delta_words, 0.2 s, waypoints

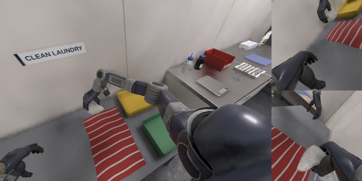R -268 568 420, -2 100 -1, -87 -2 -49, 27, tips 16 24 124, 21 66 125, 4 66 125, -12 61 121, -28 62 110. L -449 569 124, 1 100 0, 13 0 -99, 74, tips 15 -2 124, 21 -91 126, 4 -91 125, -13 -92 122, -27 -90 109. Base. Head -32 44. Camera 706, 0 70 71, 100 0 0

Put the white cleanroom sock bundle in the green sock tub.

R right 0 close 1t500501500i500500500m500501500r500499500l500500500 L away 1 open 1t500500500i500501500m500500500r500500500l499497499 B500495499
